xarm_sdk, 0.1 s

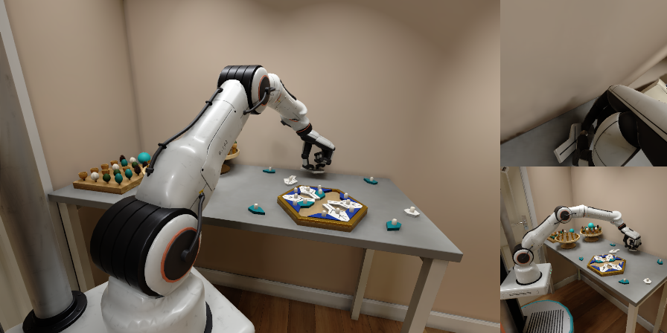R 853 167 30, 3 -1 -100, 88 -47 3, 0, tips 24 50 155, 26 81 157, 9 62 97, -14 58 87, -30 57 78. Base. Camera -46 -300 361, 68 66 -32, 70 -71 3
arm.set_servo_cartesian([853.1, 166.8, 30.3, 178.0, -0.1, 61.6])
arm.set_gripper_position(0)
arm.move_thumb(24.2, 50.4, 154.6)
arm.move_index(25.7, 80.9, 156.5)
arm.move_middle(9.2, 62.1, 96.7)
arm.move_ring(-13.7, 58.2, 86.7)
arm.move_little(-30.1, 57.2, 78.2)
base.move(0.0, 0.0, 0.0)

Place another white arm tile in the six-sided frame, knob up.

arm.set_servo_cartesian([838.9, 153.2, 58.2, 178.1, 0.0, 67.0])
arm.move_thumb(24.3, 53.3, 154.0)
arm.move_index(26.1, 78.3, 155.9)
arm.move_middle(9.2, 62.3, 97.1)
arm.move_ring(-13.9, 58.4, 86.7)
arm.move_little(-29.5, 57.2, 77.9)
base.move(-0.2, 0.0, 0.0)
